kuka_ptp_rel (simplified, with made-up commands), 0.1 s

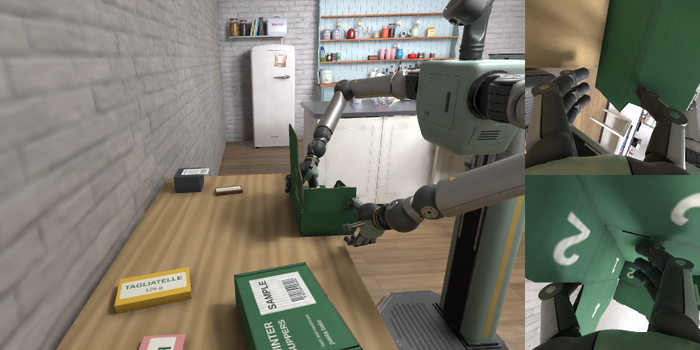R joints 84 55 -123 108 2 1 -48, 561 -99 50, 43 73 -54, -88 20 -42, 66, tips 0 -43 145, 23 41 146, 0 41 146, -23 41 146. L joints 83 78 -120 117 -12 22 -127, 445 184 71, 23 -83 -51, 14 -49 86, 70, tips 0 45 145, 23 -42 147, 0 -43 147, -23 -42 147. Torso joints 690. Base. Camera 734 1044 541, -3 -94 -34, -100 4 -3

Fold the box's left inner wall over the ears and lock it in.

R: PTP_REL {A1 0.00, A2 -0.08, A3 0.04, A4 0.02, A5 -0.04, A6 -0.09, A7 0.07}
R: GRIP(64.8)
L: PTP_REL {A1 -0.72, A2 0.34, A3 0.24, A4 5.85, A5 0.41, A6 -11.24, A7 4.18}
L: GRIP(62.8)
L: SET_thumb({thumb_x 0.0, thumb_y -2.8, thumb_z 0.0})
